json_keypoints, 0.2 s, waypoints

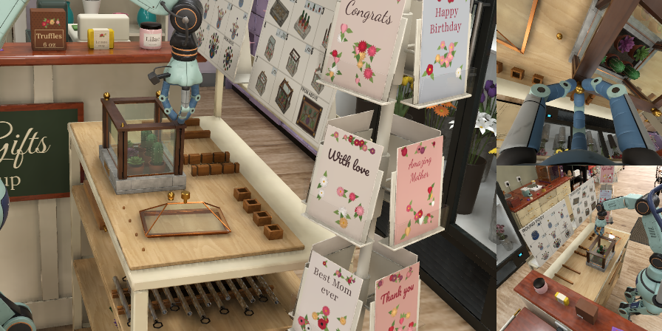R 471 -107 1054, 0 10 -100, 7 99 10, 12, tips 0 -13 146, 12 6 146, -13 7 146. Base. Camera 8 -1712 1617, 35 86 -38, 94 -35 7
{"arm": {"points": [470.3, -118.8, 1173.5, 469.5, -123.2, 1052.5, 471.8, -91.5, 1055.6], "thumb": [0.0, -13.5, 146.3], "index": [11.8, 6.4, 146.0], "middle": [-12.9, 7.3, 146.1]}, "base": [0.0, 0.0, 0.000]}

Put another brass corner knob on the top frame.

{"arm": {"points": [470.5, -119.2, 1173.5, 469.6, -124.6, 1052.4, 472.1, -90.9, 1055.6], "thumb": [0.0, -15.5, 146.3], "index": [13.8, 7.4, 146.0], "middle": [-14.9, 8.3, 146.1]}, "base": [-0.1, -0.2, 0.000]}
